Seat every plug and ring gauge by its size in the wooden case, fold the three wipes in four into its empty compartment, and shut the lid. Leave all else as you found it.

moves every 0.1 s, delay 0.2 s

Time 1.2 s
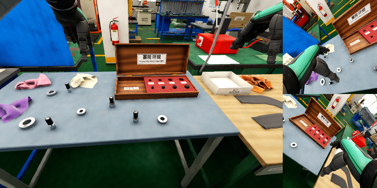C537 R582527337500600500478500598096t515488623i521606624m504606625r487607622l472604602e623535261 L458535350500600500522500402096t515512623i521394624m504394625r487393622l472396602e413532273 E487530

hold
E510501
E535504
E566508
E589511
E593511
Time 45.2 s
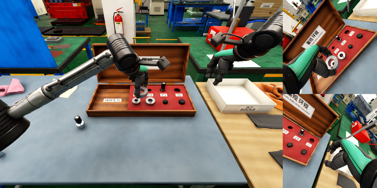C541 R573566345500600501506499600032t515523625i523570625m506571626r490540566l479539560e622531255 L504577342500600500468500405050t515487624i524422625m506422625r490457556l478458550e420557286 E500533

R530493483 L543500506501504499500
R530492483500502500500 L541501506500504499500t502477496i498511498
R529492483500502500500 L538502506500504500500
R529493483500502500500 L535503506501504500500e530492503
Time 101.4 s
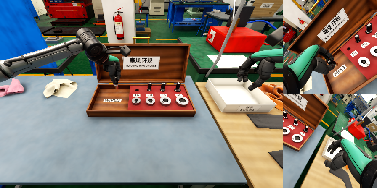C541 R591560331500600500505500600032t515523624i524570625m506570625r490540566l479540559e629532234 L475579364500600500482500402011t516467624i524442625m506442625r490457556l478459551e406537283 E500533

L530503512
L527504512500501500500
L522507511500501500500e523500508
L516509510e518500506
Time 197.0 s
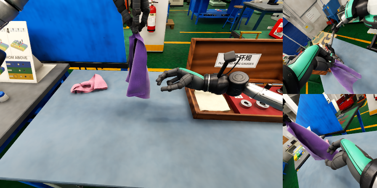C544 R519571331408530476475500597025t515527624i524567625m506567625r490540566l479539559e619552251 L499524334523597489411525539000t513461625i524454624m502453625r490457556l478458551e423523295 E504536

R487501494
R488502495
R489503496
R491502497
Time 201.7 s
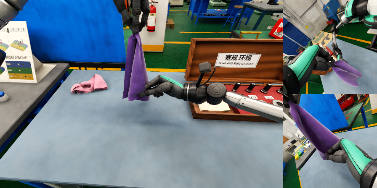C544 R502574325408530476475500597000t515542626i525549625m505550627r490540563l479539556e615553257 L499524334523597489411525539000t513461625i524454624m502453625r490457556l478458551e423523294 E504536

R502499499500500498500l500501498 L498499499500499499500
R503498498501501497500r500501497l500501498 L496499499500497499500
R504497498502501496500l500501498 L494499499500496500500e489498496
R505496497502501494500 L493498498500495500500
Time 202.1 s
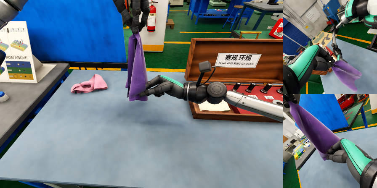C544 R503574325408531476475500597000t514542626i524550626m505550627r490540559l479540553e616551257 L499524334524597489411526538000t513461625i524454624m502453625r490457556l478458551e422523294 E504536

R507496497503501493500r500501499l500501499 L493498497500494500500
R507494497503501493500 L493498497500494500500
R508494497503501492500r499501499l500501499 L492499497500493500500
R508493496504501491500r499501499e504469497 L491499497500492500500
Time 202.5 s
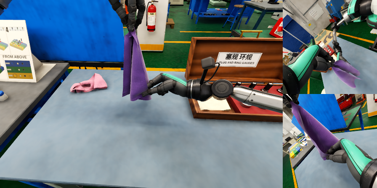C544 R505572324410539479476498597000t514542626i524550626m505550627r490541557l478541551e618544256 L496522333524597491409526532000t513461625i524454624m502453625r490457556l478458551e417522292 E504536

R509492497504502491500r500502499 L490500497500492500500
R509491497504502490500 L489500496500492500500
R510491496504502490500r500501500 L489500496500491500500
R510490496504502489500 L490500496500490500500
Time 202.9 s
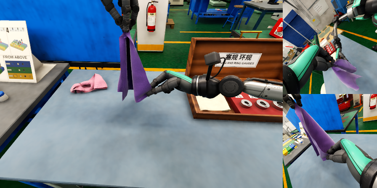C544 R509570323415550483478496598000t514543626i524550626m505550627r490542556l478542551e620532255 L492523332525597494406526521000t513461625i524454624m502453625r490457556l478458551e410524289 E504536

R510489496504502489500 L490502496500490500500
R509487496505502489500 L489502495500490500500
R509487496505502488500 L489502495500490500500
R509486496505502488500 L490503495500490500500
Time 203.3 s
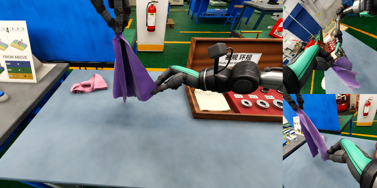C544 R514566321424564489481493598000t514543626i524550626m505550627r490543556l478542551e621523251 L488523331526597498404526507000t513461625i524453624m502453625r490457556l478458551e403525284 E504536

R508485496505502488500e501487493 L490504495500490500500
R508485496505502488500 L490504495500489500500
R507485496505502488500 L491505494500489500500
R507485496505502488500 L492506494500489500500
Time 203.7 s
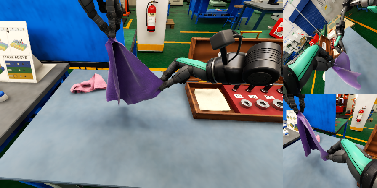C544 R518561320436577497482489598000t514543626i524550626m505549626r490543556l478542551e622519248 L483525329526597502404526492000t513461625i524453624m502453625r490457556l478458551e395526278 E504536

R506484496505502488500 L493506494500489500500
R505484497505502488500 L493506495500490500500
R504484497504502488500 L493506495500490500500t503478492
R503485497504502489500 L494507494500490500500
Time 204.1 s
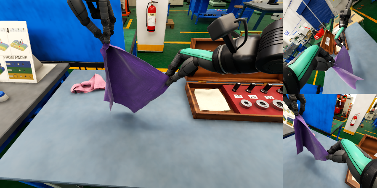C544 R522555319451587505483485597000t514543626i524550626m505549626r490543556l478542551e621514246 L479527327525597506406526476000t514461625i524453624m502453625r490457556l478458551e389527271 E504536

R503485497505501489500 L495507494500490500500
R503485497505501489500 L496506495500491500500
R502486498504502490500 L497506495500491500500
R501486498503502491500e492484502 L498506495500492500500
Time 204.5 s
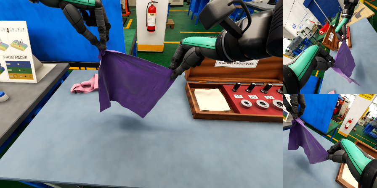C544 R524548318467593513483481597000t515543626i524551626m505549626r490543556l478542551e620509247 L477530324524597510411526462000t514461625i525453625m502453625r490457556l478458551e385528265 E504536

R501487498503502491500e492484501 L498506496500492500500
R500488498504501492500e492486501 L498505496500492500500e495497490
R500489498503501493500 L498505496500493500500
R500490498503501493500 L499503496501494500500
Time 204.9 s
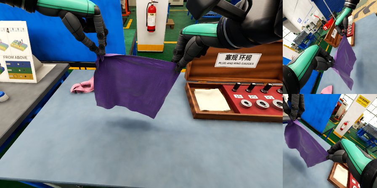C544 R525542317481596519483478596000t515543625i524551626m505549626r490543556l478542551e616503247 L476533322523597513417526451000t514461625i525453625m502453625r490457556l478458551e382528261 E504536

R500492499502501494500 L500504496500495500500
R500493500502501495500t502521492 L499503497500496500500
R500494499502501496500 L499503498500496501500
R500495499501501497500 L500502499
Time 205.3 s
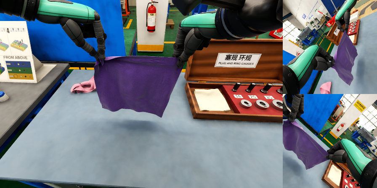C544 R525538317491597523482475595000t515543625i524551626m505549626r490543556l478542551e613498248 L475535321522596515422526444000t514461625i525453625m502453625r490457556l478458551e380527258 E504536

L500500499500499500500
L500500500
hold
hold
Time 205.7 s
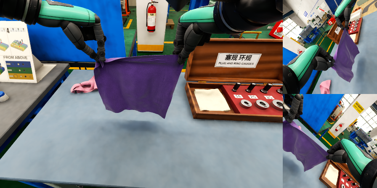C544 R525536317495597525482475595000t515543625i524551626m505549626r490543556l478542551e612496249 L475536320521597516424526441000t514460625i525453625m502453625r490457556l478458551e380528257 E504536

hold
hold
hold
R500501501 L500501500
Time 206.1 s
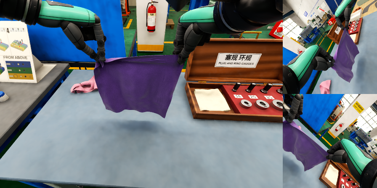C544 R525536317495597525482475595000t515543625i524551626m505549626r490543556l478542551e612496249 L475536320521597516424526441000t514460625i525453625m502453625r490457556l478458551e380528257 E504536

R501504502 L500504501
R501508505 L500508503
R501511508 L500512505
R501514511 L499516508
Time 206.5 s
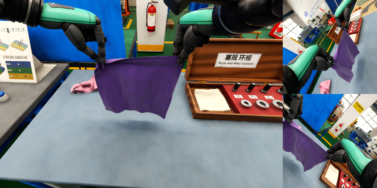C544 R526538318495597525482475595000t515543625i524551626m505549626r490543556l478542551e612496249 L475538321521596516424526441000t514460625i525453625m502453625r490457556l478458551e380528257 E504536

R502516514 L500517511
R502516518 L500517515
R502515521 L501515518
R502515522e495503510 L501515520
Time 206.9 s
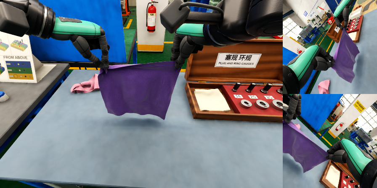C544 R526544323495597525482475595000t515543625i524551626m505549626r490543556l478542551e611499252 L475545325521597516424526441000t514460625i525453625m502453625r490457556l478458551e380530257 E504536

R502515522e495503510 L501515521
R502516522e495505511 L501515521
R502517521e495506511 L501515521
R502518521e495506511 L500517520
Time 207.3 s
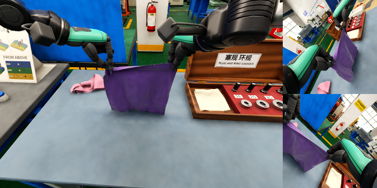C544 R527551332495597524482475595000t515543625i524551626m505549626r490543556l478542551e609500257 L476551333521597515424526441000t514460625i525453625m502453625r490457556l478458551e382532261 E504536

R501517521 L500517520
R501517520 L501516520
R502518520 L501517520
R502518521 L501517520
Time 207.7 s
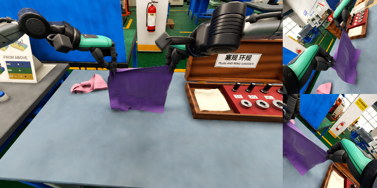C544 R527559341495597524482475595000t515543625i524551626m505549626r490543556l478542551e607503262 L477559342521597515424526441000t514460625i525453625m502453625r490457556l478458551e385534266 E504536

R502517521 L501517520
R502517521501500500500 L501516520e508503510
R502515521 L500515519
R502512521e491504510 L500513519
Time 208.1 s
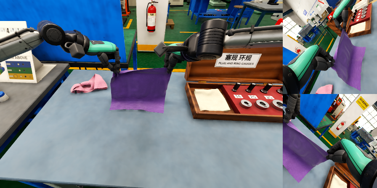C544 R528566350495597524482475595000t515543625i524551626m505549626r490543556l478542551e604507267 L477566351521597515424526441000t514460625i525453625m502453625r490457556l478458551e388537271 E504536

R502509521e491503509 L501511520
R501506521e491504509 L501507520
R502505521e490503509 L501506520
R502503522 L501504520
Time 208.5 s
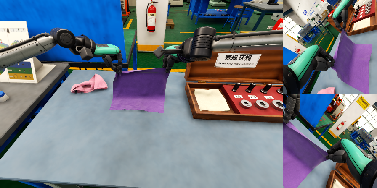C544 R528572359495597525482475595000t515543625i524551626m505549626r490543556l478542551e600509272 L478572360521597516424526441000t514460625i525453625m502453625r490457556l478458551e392538275 E504536

R502502521 L501504520
R501502519 L501504518
R501501516 L501503515
R501501512 L500501510
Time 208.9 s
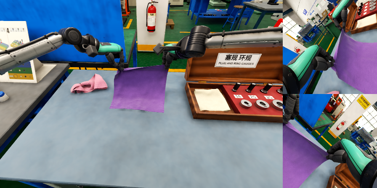C544 R529574368495597525482475595000t515543625i524551626m505549626r490543556l478542551e596511275 L478574368521597516424526441000t514460625i525453625m502453625r490457556l478458551e398540280 E504536

R501500507 L500500506
hold
hold
hold
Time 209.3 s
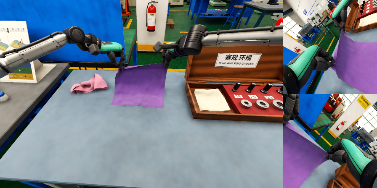C544 R529574373495597525482475595000t515543625i524551626m505549626r490543556l478542551e593512278 L479575373521597516424526441000t514460625i525453625m502453625r490457556l478458551e401541283 E504536

hold
R500500500
R500501499 L499501499
R500502497501500501500 L499503499501499499500
R499505493502500501500 L498506497502498498500
R498508489503500501500 L497509495502497498500
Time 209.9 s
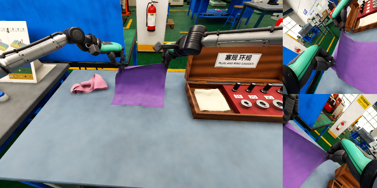C544 R529575373495597525482474595000t515543625i524551626m505549626r490543556l478542551e593512278 L479575372521596516424526441000t514460625i525453625m502453625r490457556l478458551e401541283 E504536

R498511486504499500500 L496512493502497497500
R498513484505499501500 L496514492503496497500
R497513483505500501500 L495514491504496497500
R497513483505500501500e508509496 L495514489504496496500e486502486
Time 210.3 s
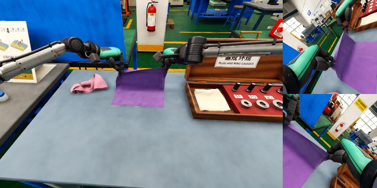C544 R528578368494595530481469593000t515543625i524551626m505549626r490543556l478542551e597515276 L477580370524595520428531438000t514460625i525453625m502453625r490457556l478458551e398543280 E504536

R497513483505500501500 L495514487503496496500
R498513482504500501500 L496513486503496497500
R498512482504500501500 L496513486503496497500
R498512482504500501500 L496512486503497497500
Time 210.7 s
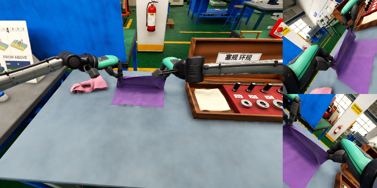C544 R527584361492593537482462591000t515543625i524551626m505549626r490543556l478542551e601519275 L476586366528592527433539436000t514460625i525453625m502453625r490457556l478458551e392544274 E504536

R498512483504500500500 L496512486503497497500
R498512483504500500500 L497512486503497497500
R498512484504500501500 L497511487503497498500
R498511485503500501500e503509498 L497510488502497498500
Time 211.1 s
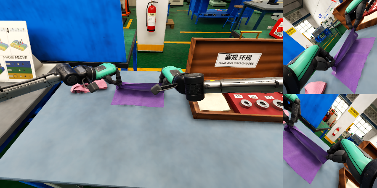C544 R525589353491590543483456588000t515543625i524551626m505549626r490543556l478542551e604525273 L475591360531589532439545435000t514460625i525453625m502453625r490457556l478458551e388546268 E504536

R499511486503500500500e503507498 L498509489502497498500
R499510487503500500500e501508499 L498509489502498499500
R499511487503500501500 L498509489502498499500
R499510487503500501500 L497509489502498498500
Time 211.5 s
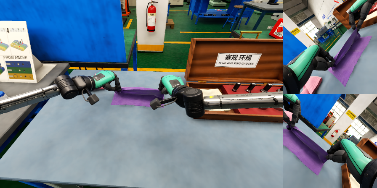C544 R524594347491588547483452586000t515543625i524551626m505549626r490543556l478542551e606530272 L474595355532587537443549434000t514460625i525453625m502453625r490457556l478458551e385550263 E504536

R499510488 L498509489502498498500
R499510488502500500500 L498508490502497499500
R499509489503500500500 L498507491502498499500
R500507490 L499506492502499499500
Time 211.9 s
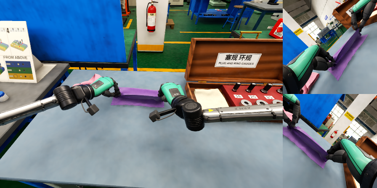C544 R523598342490586551484448584000t515543625i524551626m505549626r490543556l478542551e606534271 L473599350533585540446552434000t514460625i525453625m502453625r490457556l478458551e384554258 E504536

R500505493501500500500 L499504495501499499500
R500504496501500500500 L499502497
L500501499501499500500
hold
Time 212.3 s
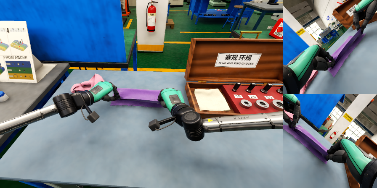C544 R523601338489584553484446582000t515543625i524551626m505549626r490543556l478542551e607538271 L473601347534584542448554434000t514460625i525453625m502453625r490457556l478458551e383558254 E504536

L500500500500500500500
hold
hold
Li496508497
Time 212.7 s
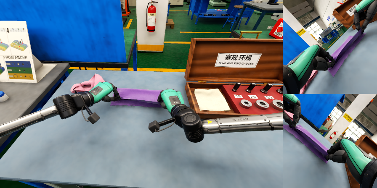C544 R523602338489584553484446582000t515543625i524551626m505549626r490543556l478542551e607538271 L473602347534584543449555434000t514460625i525453625m502453625r490457556l478458551e383559253 E504536

Rt501512495i498496498m501497497r500499502l500499501 Lt502487495i498502499m504502498r500501502l500501501
Rt501495499i500511501m502510499r500499504l501499503 Lt501502498i500490501m504490500r500501503l501502505
Rt500484499i501515500m501518499r500497507l501498507 Lt501513499i500482501m503484499r500502508l500501505
Rt498481499i500516500m500518500r500498507l500499505 Lt500516500i499482500m501481500r500502507l501501507
Ri499509499r500499505 L500499500
